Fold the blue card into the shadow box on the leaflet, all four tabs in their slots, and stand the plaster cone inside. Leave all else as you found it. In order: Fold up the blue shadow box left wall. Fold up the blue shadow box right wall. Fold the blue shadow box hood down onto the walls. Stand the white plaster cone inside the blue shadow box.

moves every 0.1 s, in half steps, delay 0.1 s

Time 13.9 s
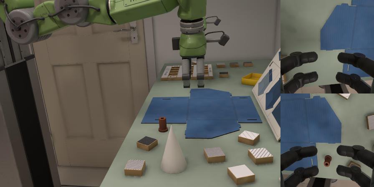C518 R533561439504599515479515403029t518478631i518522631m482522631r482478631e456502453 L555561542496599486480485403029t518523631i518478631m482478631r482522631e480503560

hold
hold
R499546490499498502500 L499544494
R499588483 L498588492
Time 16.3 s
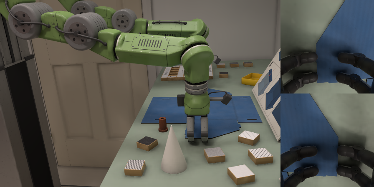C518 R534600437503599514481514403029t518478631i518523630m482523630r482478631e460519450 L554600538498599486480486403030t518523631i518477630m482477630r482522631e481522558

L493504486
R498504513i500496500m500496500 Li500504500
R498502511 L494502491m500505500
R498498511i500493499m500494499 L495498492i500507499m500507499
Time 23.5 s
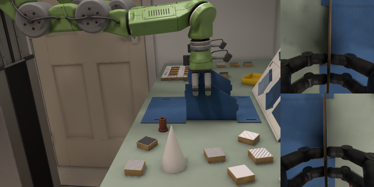C518 R542579462500600500480500402000t518491625i518506627m482506626r482491629e465510467 L552579512501600500480500402000t518509625i518494627m482494626r482509629e481511541

L497510501
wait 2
R491502503 L492502502
R482496505t500508497i500482485m500483487r500519487 L483496504
R481494504499498494500 L481494504499500494500
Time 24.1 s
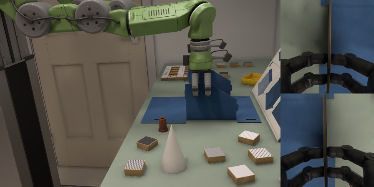C518 R542579462500600500480500402000t518491625i518506627m482506626r482491629e465510467 L552579512501600500480500402000t518509626i518494627m482494626r482509629e480512541

R481490504497498486500 L481490504499500487500i500517487m500516489r500483488
R475486505495500475500 L476486504496500476500
R471484508493500467500m500484487r500519485 L472484506493500467500
R471486508494500462500 L471486508492498461500r500482487
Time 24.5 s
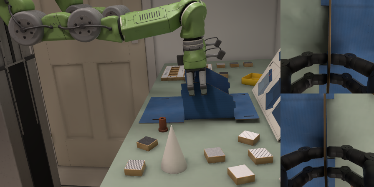C518 R539578463509600498481500402000t518491626i518506628m482506626r482491629e455517468 L549578513509600498480500402000t518509626i518494627m482494626r482509629e471519544

R477488506492498461500 L475488505492498461500
R481494504492498461500m500484488e418564509 L482494502492500461500e455532514
R486496503492500461500 L487496501493500460500
R492498502493500460500t500508495m500484489 L492500502492500457500
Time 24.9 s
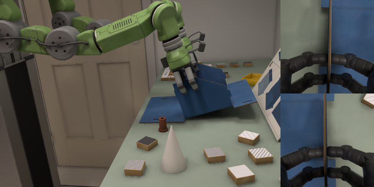C518 R534575464535593493481500402000t518491627i518506628m482506626r482491629e437530470 L545575514535594493481500402000t518509627i518494627m482494626r482509628e454530550

R494502501491498458500 L492500502491500458500m500515490r500482487
R497504501491498458500 L497504501491500458500
R500506500491500458500r500520485 L500506500491500458500r500482486
R506510499491500458500 L506508499492500457500
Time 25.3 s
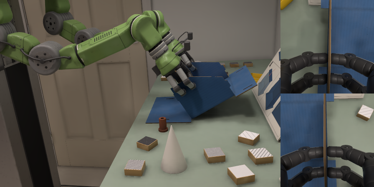C518 R534574464559580489481500402000t518491627i518506628m482506626r482491628e421540471 L544574514559580488481500402000t518509627i518494627m482494626r482509628e440539555

R508512498491500458500m500484490 L508512498492500457500
R513514499491500458500 L514514497492500457500m500515491
R516516498490500457500i500482485 L517516496492500457500
R521520497490500457500r500520484 L519518496492500457500
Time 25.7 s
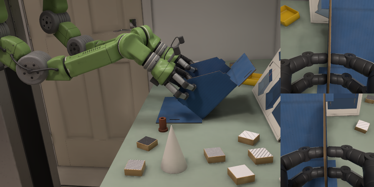C518 R536576463578561485480500402000t518491627i518506628m482506626r482491628e411546471 L547576513579560485481500402000t518509627i518494627m482494626r482509628e430546559

R519522496491500458500m500485490 L519522496493500460500
R506524499494498472500 L504524498496502473500i500516487r500482486
R491526503 L488526500
R481528504 L478530505t500491494
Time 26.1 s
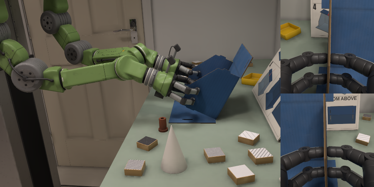C518 R540579463591538482481500402000t518491627i518506627m482506626r482491628e406551471 L550578513591538482481500402000t518509627i518494627m482494626r482509628e426551561

R481530504i500482486r500520483 L480532506
R487526501i500483487 L488526504r500481485
R494518501i500483488 L494518501i500516490m500515489
hold
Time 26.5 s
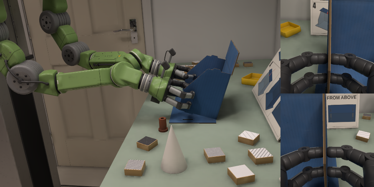C518 R537582463592536482481501402000t518491626i518506626m482506628r482491629e403553471 L547581513592536482480500402000t518509626i518494626m482494628r482509629e423553563

Ri500483489r500521481
hold
R492510502 L492510505i500516491m500515488r500481483
R485508505i500484490 L487510506
R482512505499502504500 L484512506
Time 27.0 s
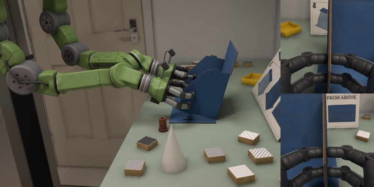C518 R536582463592535482481501402000t518491626i518506626m482506628r482491629e402553471 L546582513592535482480500402000t518509626i518494626m482494628r482509629e423553563

R484516506 L484518506
R485520505 L485522505
R486522503i500484491m500484487r500521480 L486524503
R489522502 L489522502
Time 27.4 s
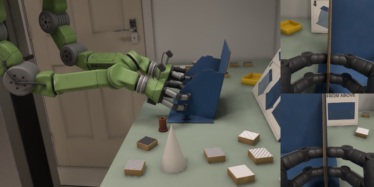C518 R533583464592536481480501402000t518491626i518506626m482506628r482491629e400553471 L544583514592535482480500402000t518509626i518493626m482494628r482508628e420553564

R492522502 L489522502
R492520502 L491522503
R492520502 L492522502t500492496i500516491m500516487r500481483
R492520502 L492520502
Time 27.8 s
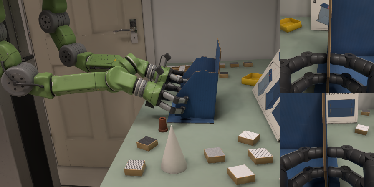C518 R532586465592536481480501402000t518491626i518506627m482506628r482491628e398554471 L542586514592535482480500402000t518509625i518493627m482493628r482508628e419554565

R494518501 L492520502
R494518501 L493518503
R494516501 L494516501
L494514501m500517485r500481482
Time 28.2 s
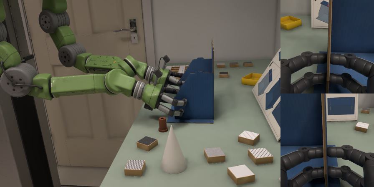C518 R531588465592535481480501402000t518491626i518506627m482506628r482491628e397554471 L541588515592535482480500402000t518508626i518493627m482493629r482508628e418554566

hold
Rt500507497i500484491m500483485r500521479
hold
Rt500506498i500488494m500487489r500517485
R494506501501500503500t500502500i500495499m500495497r500507496 L496508502501500503500
R494498501500500500500t500499500i500500501m500501500r500499500 L496504502500500500500t500493497i500515492
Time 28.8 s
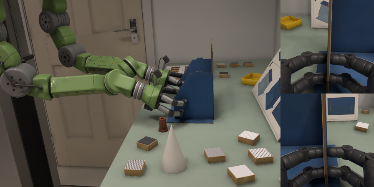C518 R530588465592535481480500402000t518491626i518506627m482506628r482491628e397555471 L541588515592535482480500402000t518508625i518493627m482493629r482508628e418555566

Ri500501500 L496502502
R497498501t500498500i500502500m500502500r500498500
Rt500497500i500503500m500503500r500498500
R494492501t500493501i500508501m500508500r500494500
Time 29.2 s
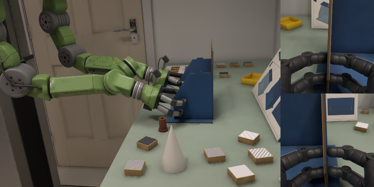C518 R530588465592535481480501402002t518489626i518507627m482508629r482489629e396555471 L541588515592534481480500402000t518509626i518493627m482493628r482508628e418555566

R479458503502500508500t500493503i500509502m500509501r500493501
R463420509504500517500t500495503i500508502m500508501 Lr500481481
R472392517505500525500t500498503i500505502 Lm500517484
R494388524505500529500m500503501r500498501
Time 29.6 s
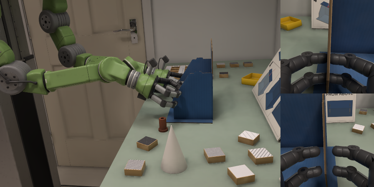C518 R525578466589542482480500402018t518482629i518516629m482516630r482483630e393552471 L541588515592534481480500402000t518509626i518493627m482493628r482508628e418555566

R516386530505500532500i500502501
R531392532507500533500 Li500514492
R550400533506500530500
R566408534504500527500 Li500514493
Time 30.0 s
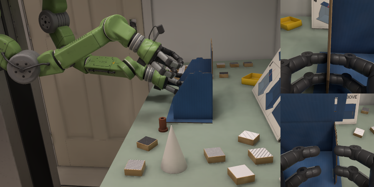C518 R528556472578561484480500402020t518482630i518518630m482518630r482482630e404544472 L540587515592534482480500402000t518509626i518493627m482493628r482508628e418555566

R580420535505500522500
R587428535505500518500
R591436533504500517500
R590446530503500514500
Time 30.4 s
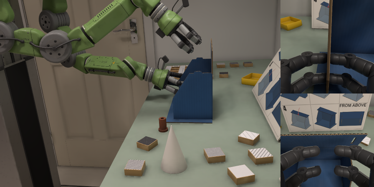C518 R545541479568572486480500402021t518482630i518518630m482518630r482482630e430531476 L541587515592534482480500402000t518509626i518493627m482493628r482508628e418555566

R586474522502500511500
R575508513
R562536507502500501500
R546546503
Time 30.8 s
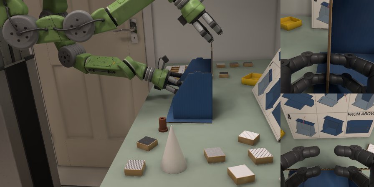C518 R562538483562577486479499402021t518482630i518518630m482518630r482482630e450517480 L541587515592534482480500402000t518509626i518493627m482493628r482508628e417555566

R507534504
R470518506
R449510509
R446514510
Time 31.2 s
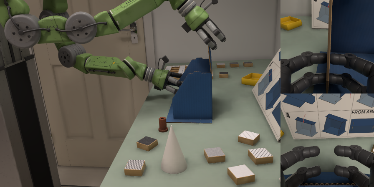C518 R562544485563577487479500402021t518482630i518518630m482518630r482482630e451519480 L541588515592534481480500402000t518509626i518493627m482493628r482508628e417555566

R450522511
R454530508
R461538508
R467544507 Lt500493498i500514494m500518483r500480481
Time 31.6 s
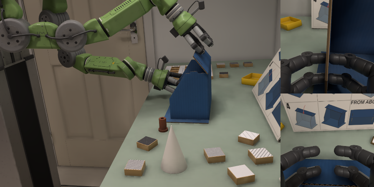C518 R552547486563576487479500402021t518482630i518518630m482518630r482482630e442524480 L540588515592534481480500402000t518509626i518493627m482493628r482508628e417555566

R477544506r500499500
R486540503
R493532500r500498501
R496526499
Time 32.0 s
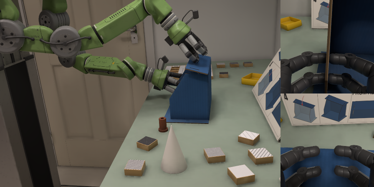C518 R549554487563576487479500402021t518482630i518518630m482518630r482482630e437529480 L540588515592534481480500402000t518509626i518494627m482493628r482508628e417555566

R497522501r500498502
R498520499
Rm500501501
hold
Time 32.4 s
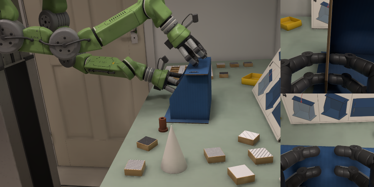C518 R548556487563576487480500402021t518482630i518518630m482518630r482482630e436530480 L540588515592534481480500402000t518509626i518494627m482493628r482508628e417555566

Rr500498502
Rm500501502
R498512499t500497500i500503500m500504502r500494502 Lt500495499i500510496m500515488r500484486
R496506499t500491500i500509500m500511502r500487502 L499500502500500500500t500498500i500504499m500506497r500494496
R493494500t500486502i500514501m500519502r500479502 L496498502t500501500i500500501m500499500r500501500
R493468500t500485507i500517509m500528510r500471510 L496498502500500500500i500499500
R493446493t500484513i500519516m500531515r500466515 Lt500502500i500498500m500498500r500502500
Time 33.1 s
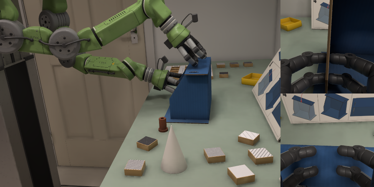C518 R548556487563577487480500402035t518474631i518525630m482525631r482473631e436530480 L540588515592533481480500402000t518509627i518494628m482493628r482509628e417555566

R481446466501508498500t500485514i500515514m500515513r500486513 Lt500503500i500497500m500497500r500502500
R466468435500514500500i500509508m500503507r500499507 L496494499t500507502i500491500m500492500r500506500
R456486414500518500500m500494502r500509502 L483472501501500506500t500512503i500487501m500487501r500511501
R454496406500520500500 L469450504502500511500t500509503i500488502m500489502r500510502
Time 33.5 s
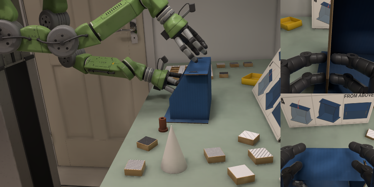C518 R544547481562576484475500403074t519455646i518545646m482551646r482447646e434528478 L540588516592533481480500402007t518513627i518490628m482490629r482512628e416555567

R452504405501522503500 L459434512505500515500i500492502m500492502
R452504405501522503500 L454432520504502519500
R452504405499522502500e474516478 L447430530505504525500t500501501i500498501r500502501e485480509
R452504405499522502500 L442432541506506530500
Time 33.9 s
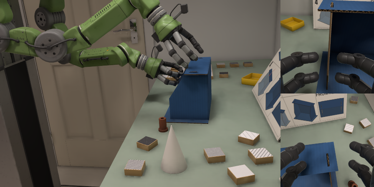C518 R535547462559577476462501408076t519454647i518546646m482547646r482453646e427530473 L532576518588543482479500402027t518522630i518479630m482479630r482521630e411551570

R454506406499522502500 L452434555509508534500
R454508406499520502500 L470436569509506537500
R453518407499520502500 L495444580510504535500
R455526408501520503500 L512454584508502532500
